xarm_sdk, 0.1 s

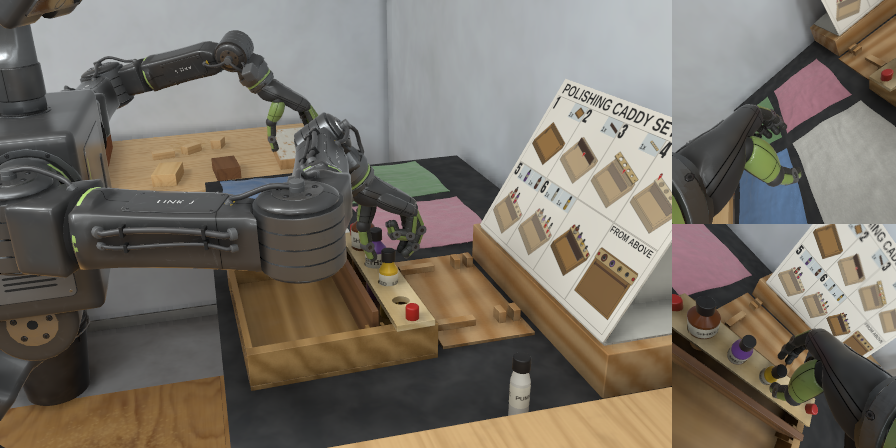R 516 -27 126, 0 0 -100, 99 15 0, 38, tips 15 20 124, 23 74 125, 6 73 125, -10 41 64, -22 40 58. L 440 407 189, -1 0 -100, -100 0 1, 65, tips 15 -7 124, 21 -87 125, 4 -87 125, -13 -87 122, -28 -90 109. Base. Camera 244 -988 591, 18 91 -39, 98 -21 -5
right.set_servo_cartesian([516.3, -26.9, 125.6, -179.8, 0.0, 98.4])
right.set_gripper_position(340)
right.move_thumb(14.9, 20.1, 124.4)
right.move_index(23.2, 73.6, 125.3)
right.move_middle(5.8, 73.5, 125.2)
right.move_ring(-9.9, 40.6, 64.0)
right.move_little(-21.9, 40.0, 58.4)
left.set_servo_cartesian([440.4, 407.4, 189.3, 179.7, -0.2, -90.1])
left.set_gripper_position(578)
left.move_thumb(15.2, -6.9, 124.1)
left.move_index(21.2, -87.1, 125.2)
left.move_middle(3.8, -87.4, 125.2)
left.move_ring(-13.0, -87.3, 121.5)
left.move_little(-28.1, -89.5, 109.2)
base.move(0.0, 0.0, 0.0)

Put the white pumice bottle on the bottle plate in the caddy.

right.set_servo_cartesian([516.0, -26.7, 133.7, -179.8, 0.0, 98.4])
right.move_thumb(15.0, 20.3, 124.4)
right.move_index(23.2, 74.5, 125.3)
right.move_middle(5.8, 73.6, 125.3)
right.move_ring(-9.9, 40.6, 64.8)
right.move_little(-21.7, 40.0, 58.5)
left.set_servo_cartesian([440.4, 407.3, 189.3, 179.8, -0.1, -90.1])
left.set_gripper_position(577)
left.move_thumb(15.2, -6.6, 124.0)
left.move_index(21.2, -87.5, 125.2)
left.move_middle(3.8, -87.3, 125.1)
left.move_ring(-13.0, -87.5, 121.5)
left.move_little(-28.0, -89.5, 109.2)
base.move(0.1, 0.0, 0.0)
